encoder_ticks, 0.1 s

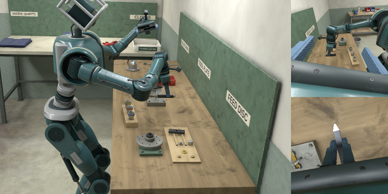R joints 74 20 -68 95 -118 102 68, 507 -56 115, 24 -2 -97, -2 -100 1, 13. L joints 49 54 -4 91 -37 90 -61, 412 270 399, -2 -100 -7, -96 4 -28, 110. Torso joints 386. Base. Camera 215 -1731 758, 9 93 -36, 100 -9 4
2890,2272,1270,3124,703,3214,2816,13,2601,2667,2000,3088,1623,3075,1358,110,386,0,0,2048

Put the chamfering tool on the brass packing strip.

2903,2171,1250,3061,687,3215,2856,8,2600,2667,2000,3088,1623,3074,1358,110,386,0,0,2048
